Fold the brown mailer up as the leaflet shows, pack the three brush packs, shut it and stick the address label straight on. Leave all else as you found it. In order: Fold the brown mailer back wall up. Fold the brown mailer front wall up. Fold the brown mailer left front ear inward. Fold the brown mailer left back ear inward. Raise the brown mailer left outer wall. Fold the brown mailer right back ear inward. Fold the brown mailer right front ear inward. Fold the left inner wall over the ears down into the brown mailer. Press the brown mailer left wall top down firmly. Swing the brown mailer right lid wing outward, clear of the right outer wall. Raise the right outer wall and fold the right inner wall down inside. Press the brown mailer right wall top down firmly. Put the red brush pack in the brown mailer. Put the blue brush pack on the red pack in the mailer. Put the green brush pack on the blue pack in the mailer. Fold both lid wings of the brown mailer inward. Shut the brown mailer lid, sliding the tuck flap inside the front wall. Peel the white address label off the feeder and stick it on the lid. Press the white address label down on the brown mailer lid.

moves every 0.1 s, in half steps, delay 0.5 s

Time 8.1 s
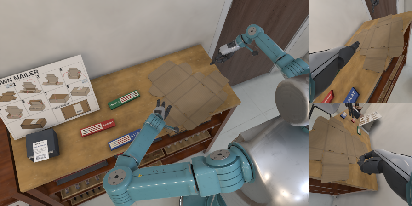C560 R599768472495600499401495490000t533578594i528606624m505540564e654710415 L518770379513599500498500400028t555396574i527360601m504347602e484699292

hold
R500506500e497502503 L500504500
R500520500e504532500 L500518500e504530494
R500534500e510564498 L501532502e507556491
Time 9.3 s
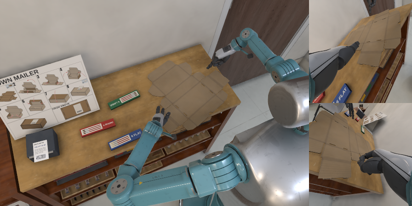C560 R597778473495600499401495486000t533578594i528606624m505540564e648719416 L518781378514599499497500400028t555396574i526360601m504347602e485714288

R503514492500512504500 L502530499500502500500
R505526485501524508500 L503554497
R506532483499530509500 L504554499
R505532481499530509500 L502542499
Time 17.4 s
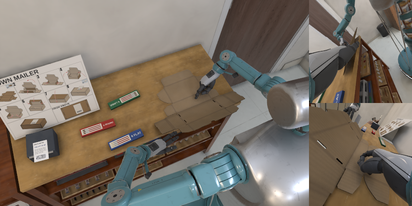C560 R579790435505596474406496467000t533578594i529611621m505540564e641732405 L516781352516598515427522435030t555396574i526356597m504347602e483695277

L583510567494478507500
L584510564494476507500
R504516500i495491502 L585512560494476507500
R508488505503504492500 L590514551496478506500
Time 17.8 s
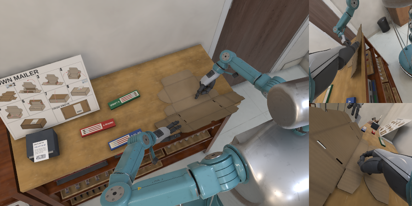C560 R579790435505596474406496467000t533578594i529610622m505540564e641732405 L524776363509599508432512428030t555396574i526356597m504347601e483702284

R513456512505504496500 L594518543497478503500
R533446524507508506500i498496501 L597518536497478503500
R560462533511512517500i503505499 L597520529497480503500
R578480541511516524500i504507498 L571526513502486499500
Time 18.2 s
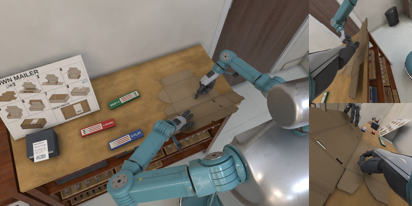C560 R579790435505596474406496467000t533578594i529610622m505540564e641733405 L542778377503600504444505417030t555396574i527356597m504347601e488721299

R582488546513516527500i504506498 L538534494506492498500e528524489
R582488546513516529500i502503499 L513540484511498496500e509512467
R581490544513516527500 L508542486517500494500e506512455
R568502549509516524500 L507544491517500494500
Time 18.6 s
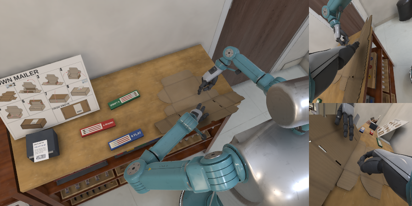C560 R584782439501597478404494471000t533578594i524602623m505540564e651737404 L562782386500600500458500409030t555396574i527356597m504347601e503739314

R549514554509516522500 L506544493517500494500
R521534560506516517500 L502544495515500494500
R495548566502516510500 L501544497513500495500
R488538547500512504500 L503544501513500495500
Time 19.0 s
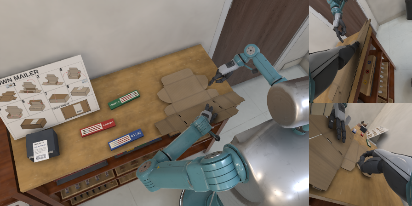C560 R601779449479597488405477481000t533578594i528609621m505540564e667742400 L570789385502600506463506407030t555396574i526356597m504347601e507744309

R493516520 L503546501511500496500m500499500
L501536497506500498500m500503504
L500524496i501504505m501505507
Lt499500500
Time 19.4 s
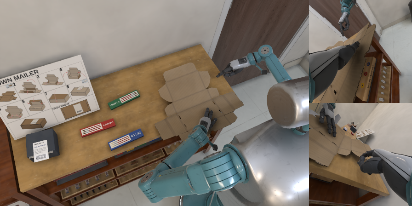C560 R608783462464593496407463491000t533578594i528609621m505540564e666738404 L572798384507598517464518409030t555396574i527356597m504347601e510746301

R500502500 Li502506507m502508510
Li502507508m502507509
Lt501500500i502507508m502508510
R491504499500498500500 Lt500499500
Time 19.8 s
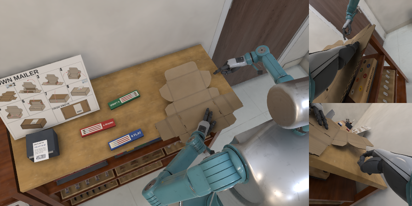C560 R607787466462593498408462495000t533578594i528609622m505540564e664737406 L572803385511596528464530411035t555396574i526352591m503341594e513748296

R469514497500496500500 Lt501500500m502508510
R448518494500494500500 Li502507508m502509511
R442512488 Li502507509m502510512
R450498481500496500500 Li502508509m502511512
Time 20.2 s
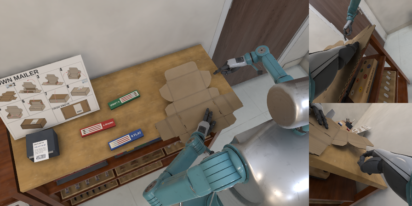C560 R607787466463593498407462495000t533578594i528609622m505540564e664737406 L572803385511595528465530411034t554396574i526353592m504341595e513748296

R465482475500492500500 Li502509510m502511513
R481466477500486500500 Li502511512m502512514
R493454477500480500500i501501500 Lm502513514
R503450473500474500500 Li501510511
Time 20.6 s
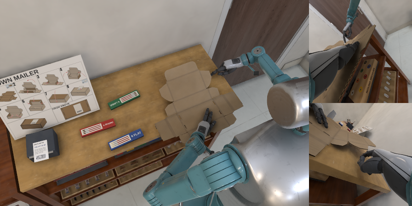C560 R599789464463593496408462492000t533578594i528609622m505540564e658735407 L572803386511595529465531411034t555396574i527353592m504342596e514748296

R506454470499470503500i501502499 Li501510511
R504464464499470503500 L498522494m501513513
R497474458499468503500 Li500510510m501513513
R490488452498470501500i500503498 Lm501513513
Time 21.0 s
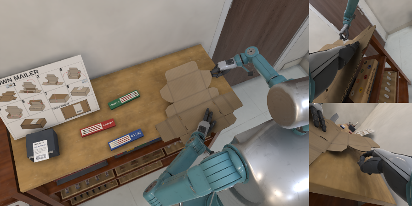C560 R593784459463593494409462485000t533578594i528608622m505540564e657736405 L573803386511595530465532412032t556396574i527355595m504344599e514748295

R481506450499476498500i500503499 Lm501514513
R476518447500484496500 Li500509508
R475522445502490495500i501503499 Li500509508
R479524444504496494500e518532469
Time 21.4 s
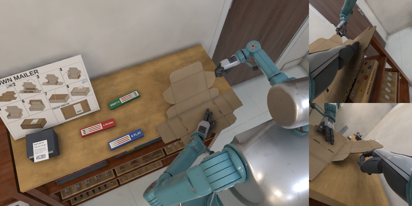C560 R594776452464592486414461466000t533578594i529609622m505540564e658735406 L573803386512595530465533412030t556396574i527356597m504346601e514748295

R489522442505500492500i502501499e534534466 Li500509509m502513513
R498520443505504490500
R505520451505506492500i501499500
R508522460504506494500t500500501 Li500509509
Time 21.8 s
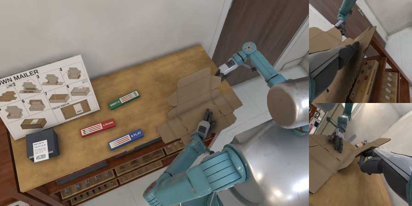C560 R590777441468593481420463453000t533578594i528611621m505540564e656739402 L573802386512594531465533412030t556396574i527357597m504346601e514748295

R506526466502504495500 Li500508508
R512526474502504495500i502499501 Lm502514513
R514526475502502495500i502498501 Li500508508
R512522480502502495500
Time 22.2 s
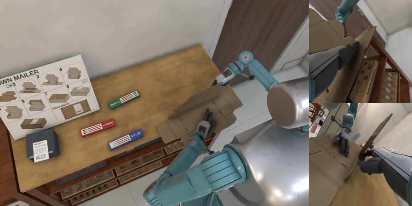C560 R589781431473595484418469452000t533578594i529612620m505540564e661745397 L573802386512594531465533412030t556396574i527357597m504346601e514748295

R508518486i504497501
Ri504496502 Li500507508
Rt500498502
R503510501i505495502 Li500507507
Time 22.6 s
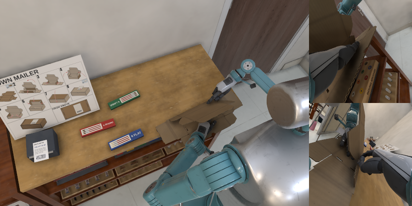C560 R591785423475596487415472455000t533578594i528612620m505540564e667750389 L573802386512594531465533412030t556396574i527357597m504346602e514748295

R499494526501496497500t501497503i506495502 Li500507507
R498480552
R504476567502498499500i505495502
R514482570t500500499i503497501 Lm502514514
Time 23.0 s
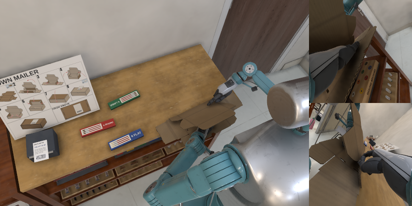C560 R592786422475596488414472457000t532580593i525612620m505540564e668751388 L573802386512594531465533412030t556396574i527357597m504347602e514748295

R527496571 Li500507507
R539504569i501497500
R553506565501504497500t500501500i501499500
R566504556503506497500i498502499 Lm503514513
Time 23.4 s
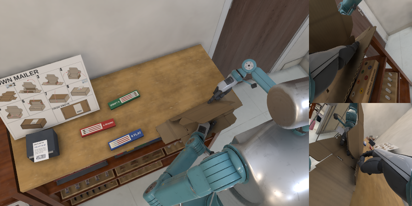C560 R591783428475596487415472456000t533577595i530609622m505540564e665746395 L573802386512594531465533412030t556396574i527357597m504346602e514749295

R578502541505508496500i496504499 Li500507506
R577502516506510493500 L497516493
R563498474507508491500 L496494491
R541494439510504488500 L494478479485504506500i499505506m502514513
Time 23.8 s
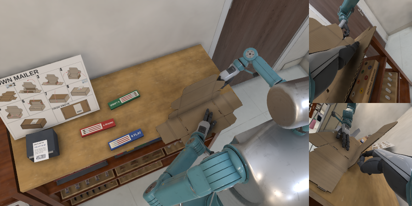C560 R597782441476596487415472456000t533577594i533606623m505540564e663741402 L573802386512594531465533412030t556396574i527357597m504346602e514749295

R511494421510502488500 L487476456489510504500i499503504
R476494419509500490500 L481482434493516503500i500498498m501510509
R441498430507500491500 L476488419494520502500i500495495m500503503
R417500440505500490500 L473492414494522502500i500495494
